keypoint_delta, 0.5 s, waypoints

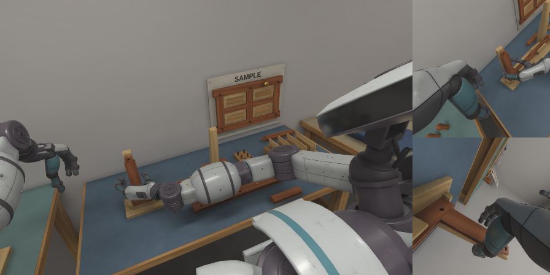R -370 634 795, -40 1 92, -92 1 -40, 65, tips 21 15 153, 34 100 155, 9 101 154. L -515 475 618, 0 100 -1, 8 -1 -100, 61, tips 21 -17 153, 34 -99 155, 9 -99 154. Base. Camera 1610, -4 50 87, 100 9 0

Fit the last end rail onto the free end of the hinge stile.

R551438472530533500515518515t500500500i500500500m500500500 L500500500501500495500500504t500500500i500500500m500500500 B500500500
